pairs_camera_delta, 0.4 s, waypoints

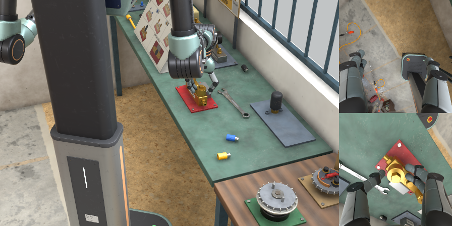R 122 -88 1767, 1 81 59, -92 -23 33, 43, tips 0 -31 145, 12 29 147, -12 29 147. L -408 -265 1809, 0 63 78, 97 20 -16, 126, tips 0 75 145, 12 -74 147, -12 -74 147. Base. Camera 1043, -1 -81 -59

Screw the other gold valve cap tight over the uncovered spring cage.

R: position x=+0 y=+0 z=+0 rotation rx=-0.6 ry=-41.2 rz=-30.6 grip=-12 thumb thumb_x=+0 thumb_y=+10 thumb_z=+0 index index_x=+0 index_y=-5 index_z=+0 middle middle_x=+0 middle_y=-5 middle_z=+0 | base forward=+0 left=+0 turn_left=+0.0
